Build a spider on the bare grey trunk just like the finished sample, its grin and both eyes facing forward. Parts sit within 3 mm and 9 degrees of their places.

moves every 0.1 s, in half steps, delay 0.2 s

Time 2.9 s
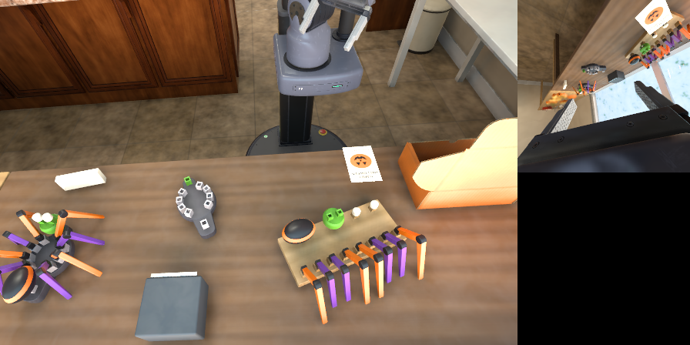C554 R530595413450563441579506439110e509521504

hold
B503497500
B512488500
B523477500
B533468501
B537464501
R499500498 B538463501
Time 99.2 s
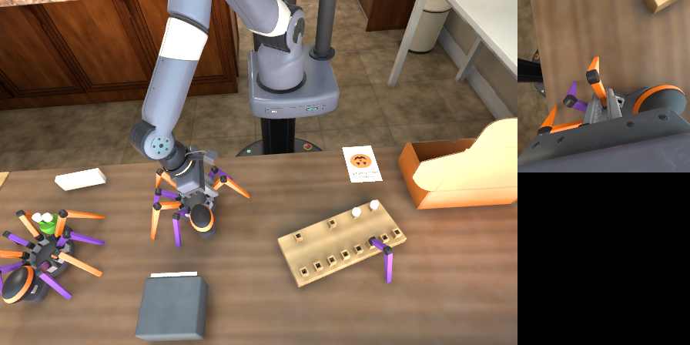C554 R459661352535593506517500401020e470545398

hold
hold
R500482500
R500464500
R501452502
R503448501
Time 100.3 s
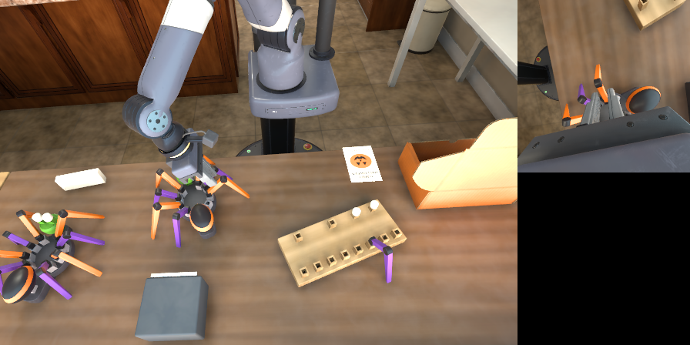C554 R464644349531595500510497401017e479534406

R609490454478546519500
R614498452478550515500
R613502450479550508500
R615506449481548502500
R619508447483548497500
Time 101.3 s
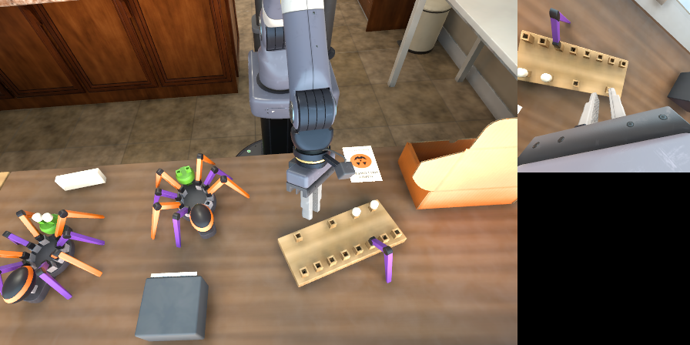C554 R521645324502592462436472429021e511529406

R611508449506542471500
R597508458509536473500
R577506467511528477500
R550504478507518483500
R525502488504510489500
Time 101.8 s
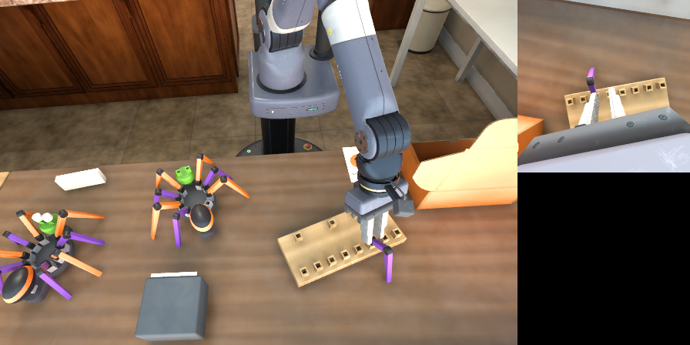C554 R551648311509593465410492457021e524539395

R511500495
R502500499501500497500
hold
hold
hold
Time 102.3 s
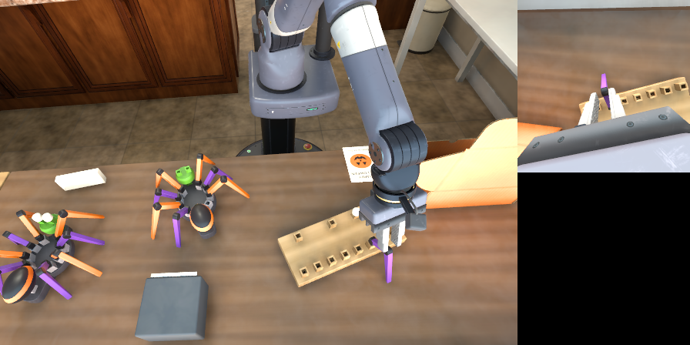C554 R556649308514593467407500463021e527543392

hold
R497496504
R495496503
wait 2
R499498503
hold
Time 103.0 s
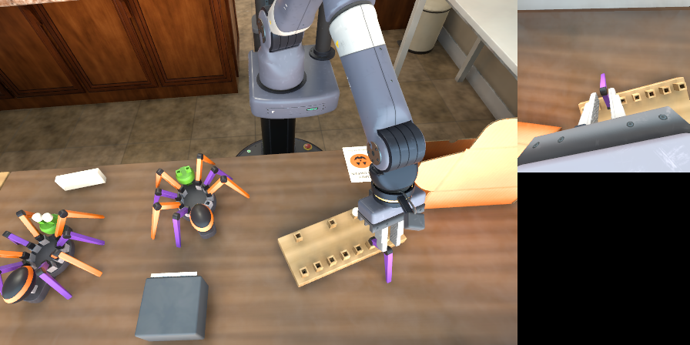C554 R556648308514593467407500462021e527543392

hold
R500504500
R502512499
R500522500
R499526503
R499526503
R499522503
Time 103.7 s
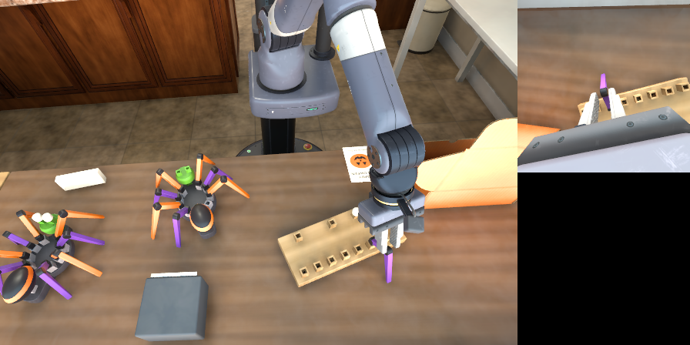C554 R556651308514593467407500462021e527544391

R498516501
R498512501500500500479
hold
hold
hold
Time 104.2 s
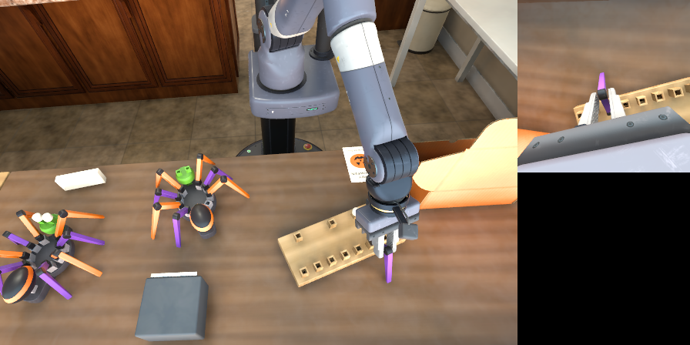C554 R556657308514594467407500462013e528547388

hold
hold
R499478503
R497458504
R491454504500498500500
R479460508500496500500
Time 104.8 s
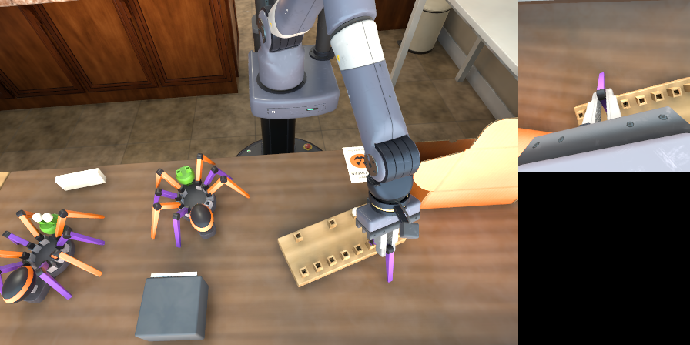C554 R556653308514593467407500462012e527545390

R457468516500490500500
R434472525500484500500
R411476532500478500500
R396482537500474500500
R389486540499474498500
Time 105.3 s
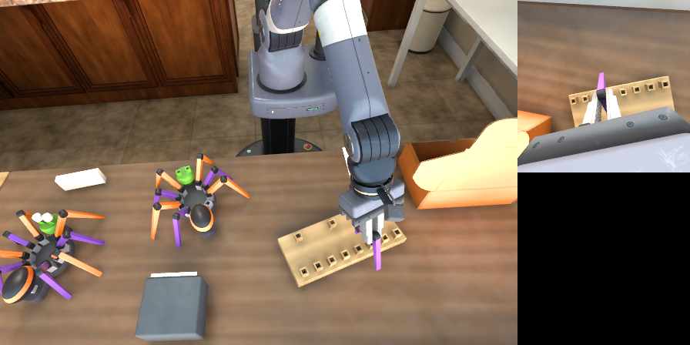C554 R542645313517593469413500451012e518537396

R388490543500472500500
R386494544498472501500
R387498541498472501500
R385500542500470500500
R385504542500470500500
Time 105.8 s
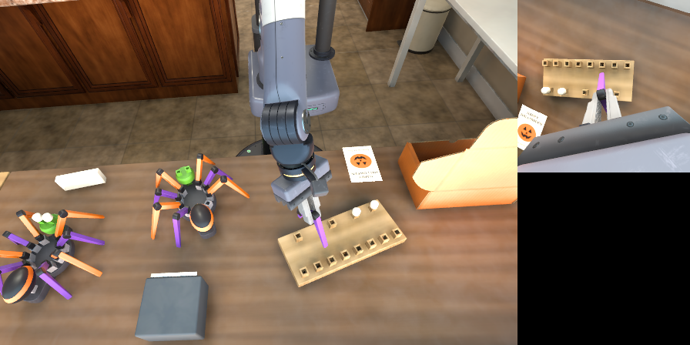C554 R515643322525593473426500433012e505532401

R388510543500472500500
R386512544500472500500
R386514544500472500500
R389516542500472500500
R405518537501476502500
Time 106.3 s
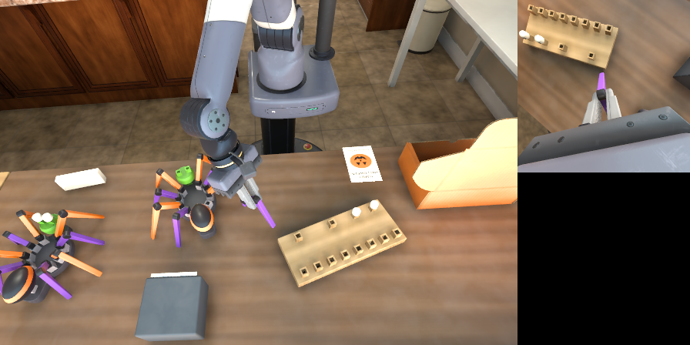C554 R481645335533593481448500414012e486534404

R421518529499480503500
R448516521498488501500
R472514511500494500500
R489512505
R498510501
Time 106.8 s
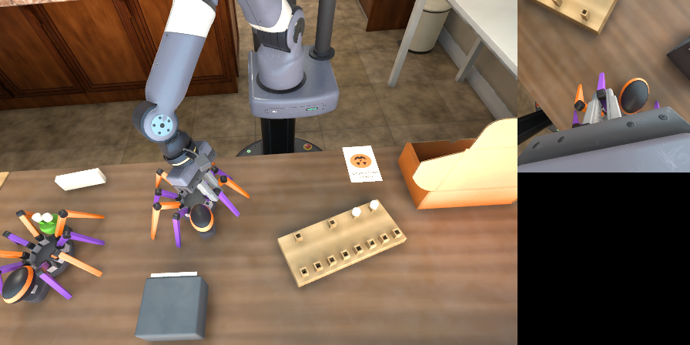C554 R463650342535593486462500407012e475538403

hold
hold
R501500502
hold
hold
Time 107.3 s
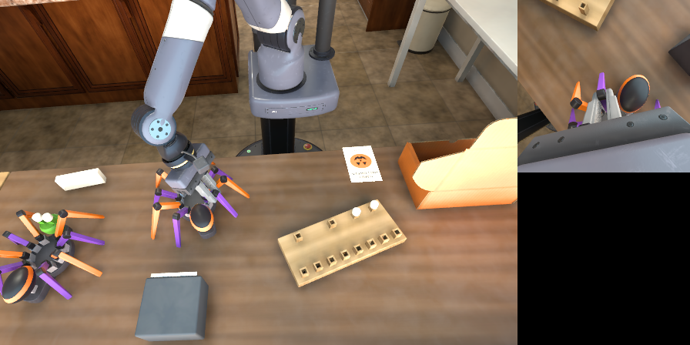C554 R462652342535593486462500407012e474539402

hold
hold
hold
R503498501
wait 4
R498502501501500502500
R498506501
R501508502
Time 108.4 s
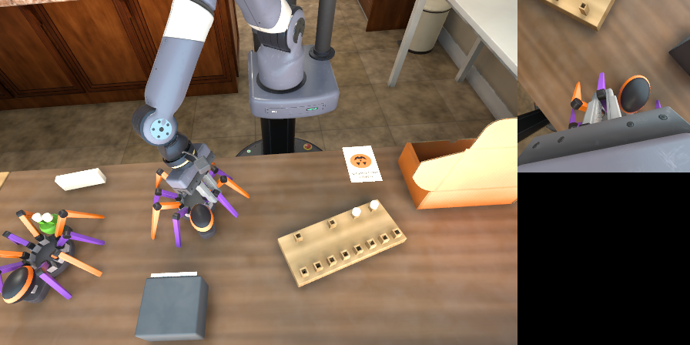C554 R463652342535593486462500407012e474539402

R501512502
R501514502
R501514502
R501516502
R499512503
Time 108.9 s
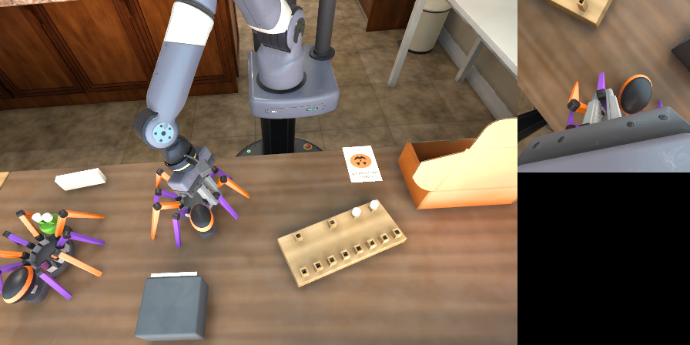C554 R463655342534593486462500407012e474541401

R499508503
hold
hold
R499502503501500502510
R501502502501500502505
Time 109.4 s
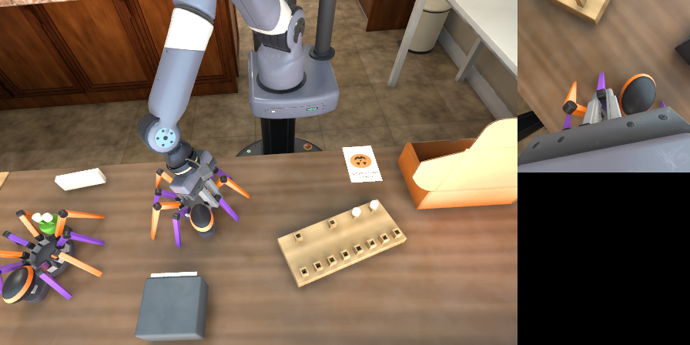C554 R463657342534593486462500407012e473541400

hold
R500498500
hold
hold
hold
R501486502
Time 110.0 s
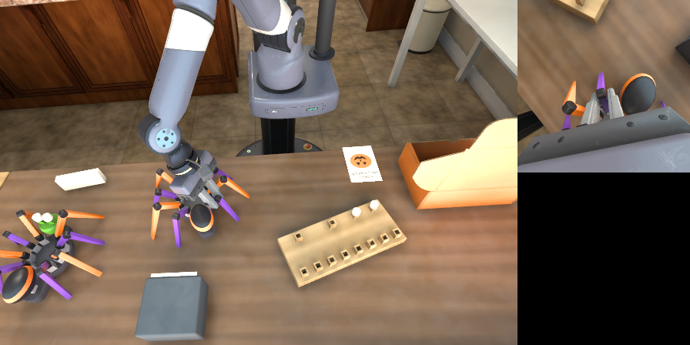C554 R462657342534593487462500407017e473542400

R501474502
R501466502
R501464502
R509466500498502501500
R520470499496506506500
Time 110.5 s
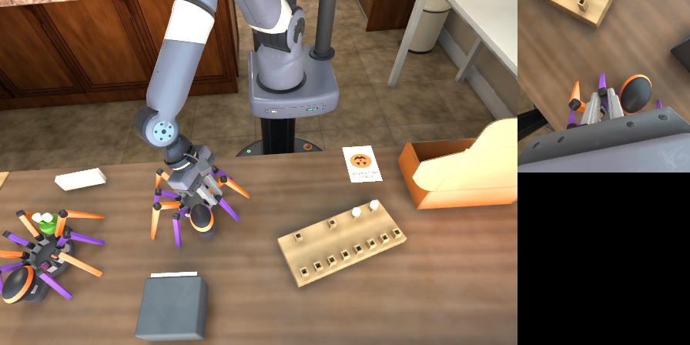C554 R463652342533593487462500407017e474539402

R544480499493510512500
R569488496489516519514
R592498493486520522500
R607504493486524522500
R616510493486524518500
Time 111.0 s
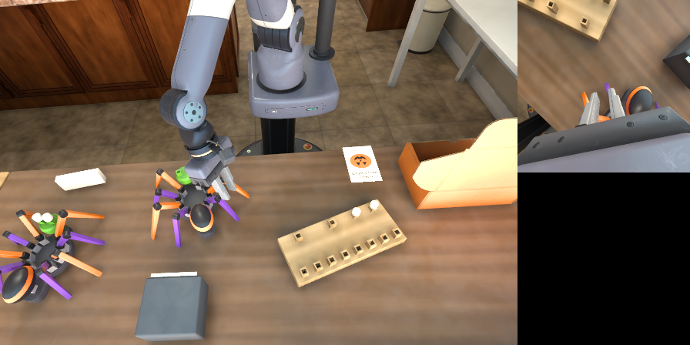C554 R477647340519595476453487413028e488530409

R620512491488524512500
R620514491491524504500
R618516492494522496500
R618520492497520490500
R617520490500520487500
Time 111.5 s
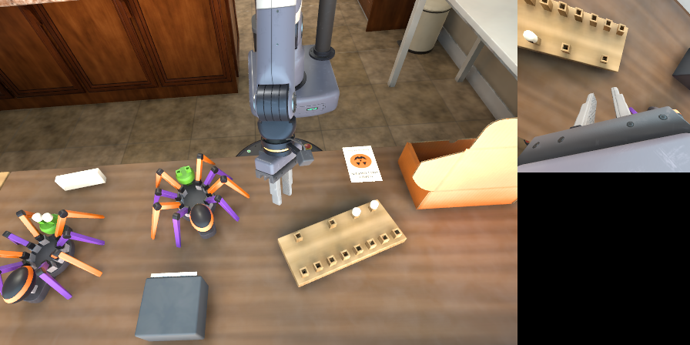C554 R510651338504593465437475427031e507528409

R618520492504520480500
R614516492508518476500
R597516493510514475500
R579514493511510477500
R553510494508506480500
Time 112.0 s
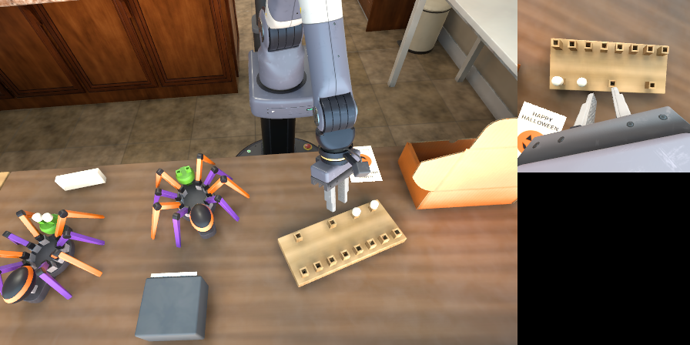C554 R540656336514594468423490437031e519532403

R528506498506504488500
R509502500502502495500
hold
hold
hold
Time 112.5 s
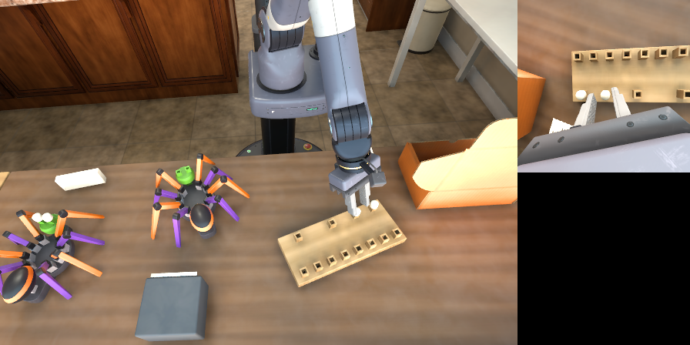C554 R548658335521593471420500440031e522535400

hold
hold
R496498502
hold
R498500501
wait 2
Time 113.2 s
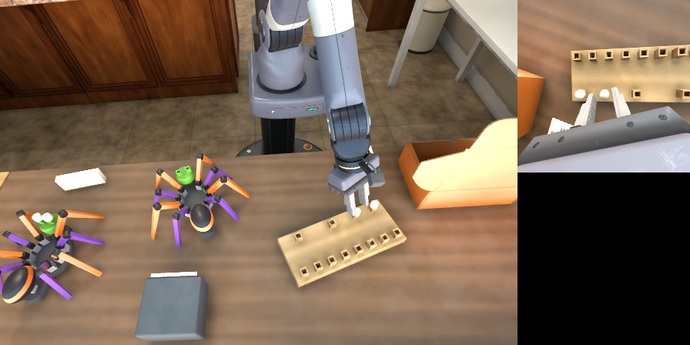C554 R548658335521593471420500440031e521535400

R500504500
R502512499
R502520499
R500522500
R498518501
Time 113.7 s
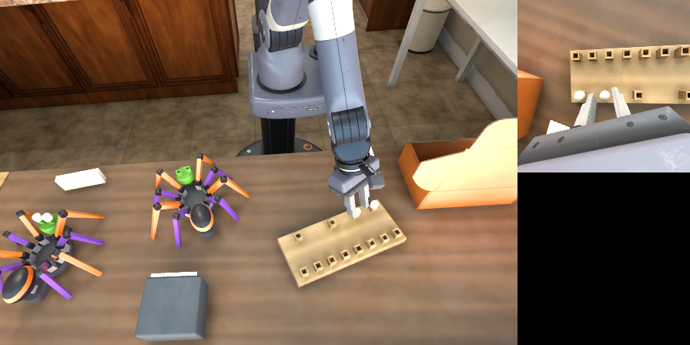C554 R548660334521593471420500440031e522536399

R498510501499500498469
R498504501
hold
hold
R499500503
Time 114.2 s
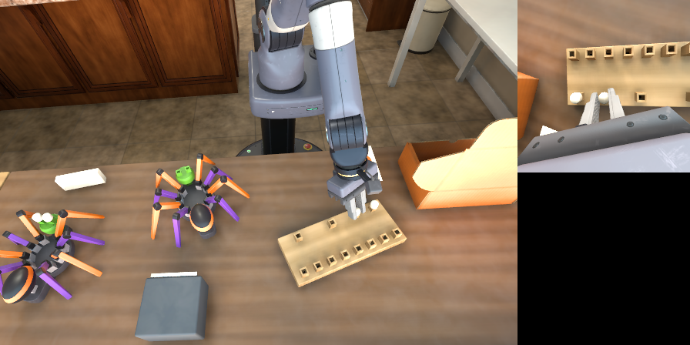C554 R548663334522593471420500440017e522538396

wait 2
R499484503
R497470504
R490464503
R478466506500498500500
R454468511
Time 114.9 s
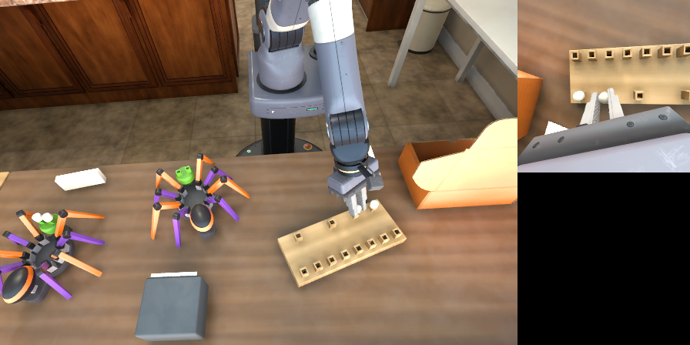C554 R548660335522593471420500440017e522536398

R429470519
R405470524
R389470527500498500500
R381472531
R380472531
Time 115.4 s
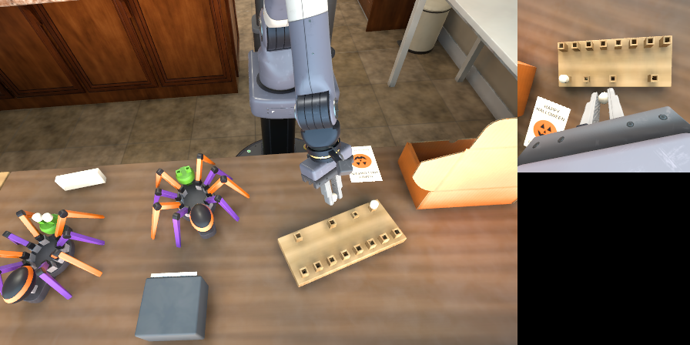C554 R530651339523593471421500439017e513530405

R381472531501498502500
R379472530
R379474530
R379476530500498500500
R377478530
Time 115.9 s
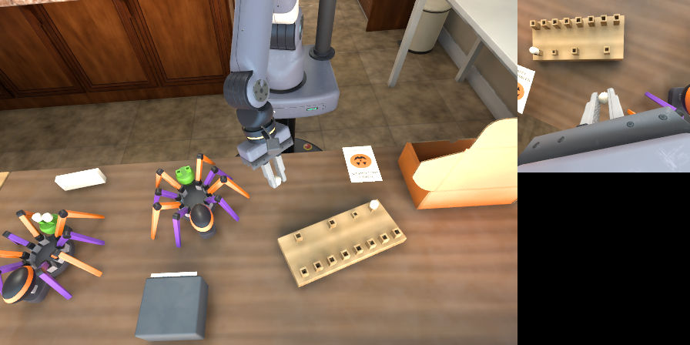C554 R494643348523593472422501438017e496524417

R377480530501498502500
R378486528
R378494528501498502500
R379502530500498500500
R385510529
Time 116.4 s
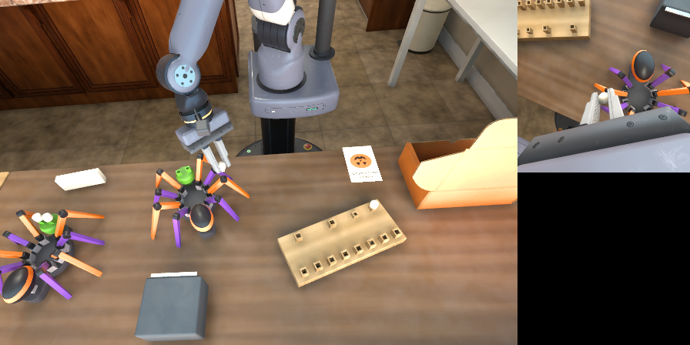C554 R461639356524593472423500436017e483525421

R399518524
R417522520501498502500
R444522514
R472522507
R490520503
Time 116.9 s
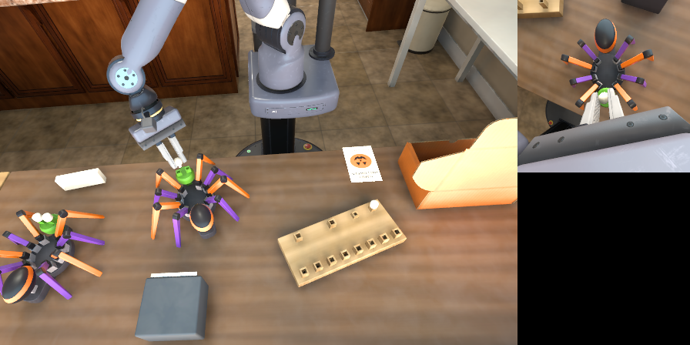C554 R437643362525593473424501435017e469531420

R496516502
R501508502
R503504501
hold
hold
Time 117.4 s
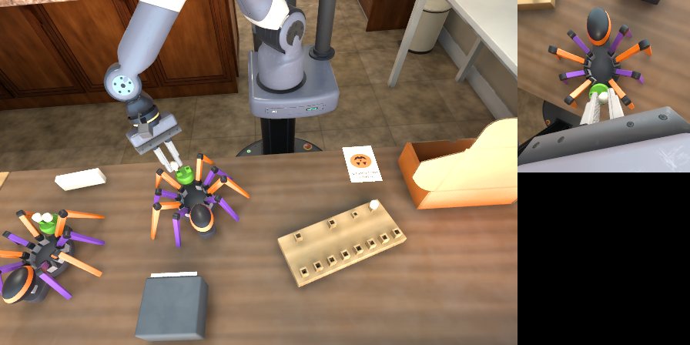C554 R435647362524593473424500435017e466533418

hold
hold
hold
R503500501
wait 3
R501500502
R502504504498502501500
R502508504
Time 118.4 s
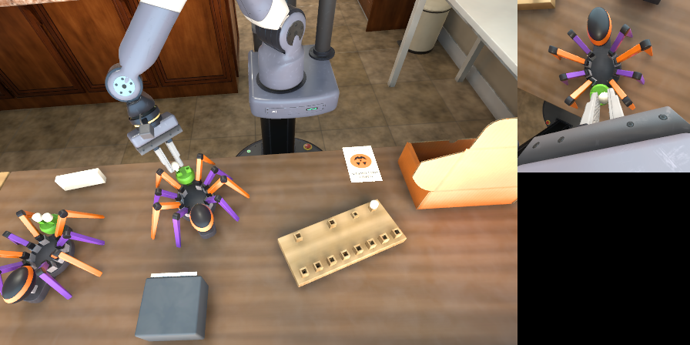C554 R436647362524593473424500435017e466533418

R499510503
R501510502
R501510502
R501510502
R500510500
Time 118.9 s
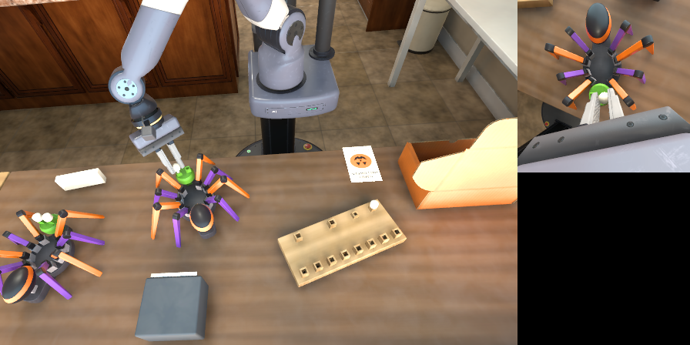C554 R436650362524593472424500435017e465534418

R500508500
hold
R503504501
hold
hold
